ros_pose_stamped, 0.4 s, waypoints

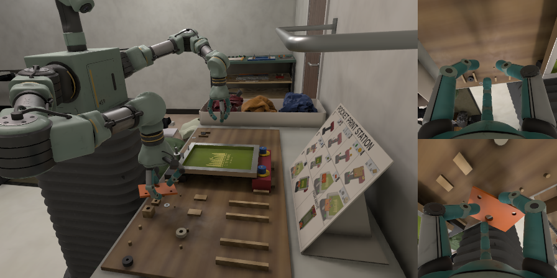R 370 -229 105, 0 7 -100, -92 -39 -2, 52, tips 0 -23 133, 36 10 145, -40 15 147. L 455 293 142, 0 0 -100, 34 -94 0, 36, tips 0 26 146, 22 -13 147, -22 -13 146. Base. Camera 661 -829 521, -21 90 -39, 98 21 -6
right_pose: {position: {x: 0.3703, y: -0.2293, z: 0.1053}, orientation: {x: -0.835, y: 0.550, z: 0.021, w: 0.029}}
right_gripper: {position: 0.0521}
right_thumb: {thumb_x: 0.0000, thumb_y: -0.0226, thumb_z: 0.1328}
right_index: {index_x: 0.0358, index_y: 0.0098, index_z: 0.1446}
right_middle: {middle_x: -0.0396, middle_y: 0.0152, middle_z: 0.1466}
left_pose: {position: {x: 0.4551, y: 0.2931, z: 0.1415}, orientation: {x: 0.985, y: 0.173, z: 0.000, w: 0.001}}
left_gripper: {position: 0.0357}
left_thumb: {thumb_x: 0.0000, thumb_y: 0.0262, thumb_z: 0.1461}
left_index: {index_x: 0.0223, index_y: -0.0126, index_z: 0.1471}
left_middle: {middle_x: -0.0221, middle_y: -0.0131, middle_z: 0.1461}
base: {forward: 0.0000, left: 0.0000, turn_left: 0.000}

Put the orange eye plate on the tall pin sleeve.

right_pose: {position: {x: 0.3628, y: -0.0980, z: 0.1353}, orientation: {x: -0.951, y: 0.302, z: 0.029, w: 0.053}}
right_gripper: {position: 0.0345}
right_thumb: {thumb_x: 0.0000, thumb_y: -0.0196, thumb_z: 0.1318}
right_index: {index_x: 0.0108, index_y: 0.0058, index_z: 0.1376}
right_middle: {middle_x: -0.0107, middle_y: 0.0060, middle_z: 0.1376}
left_pose: {position: {x: 0.4559, y: 0.2946, z: 0.1409}, orientation: {x: 0.985, y: 0.173, z: 0.001, w: 0.000}}
left_gripper: {position: 0.0351}
left_thumb: {thumb_x: 0.0000, thumb_y: 0.0259, thumb_z: 0.1461}
left_index: {index_x: 0.0224, index_y: -0.0127, index_z: 0.1470}
left_middle: {middle_x: -0.0217, middle_y: -0.0129, middle_z: 0.1460}
base: {forward: -0.0003, left: -0.0008, turn_left: -0.001}
